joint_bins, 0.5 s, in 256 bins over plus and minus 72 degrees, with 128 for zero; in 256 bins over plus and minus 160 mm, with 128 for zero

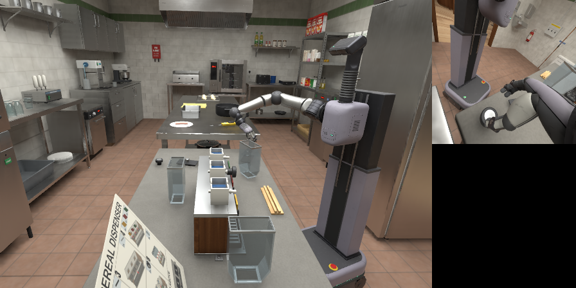R joints 128 74 30 76 -41 -97 -97, 347 -391 89, -37 -1 -93, -6 100 1, 57, tips 13 5 105, 20 74 105, 5 75 106, -8 34 55. Torso joints 732. Base. Camera 1128 875 563, -37 -87 -33, -92 38 2

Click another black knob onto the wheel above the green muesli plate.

122 125 127 126 131 132 124 182 128 128 128 128 128 128 128 128 128 128 128 128 128 128 128 128
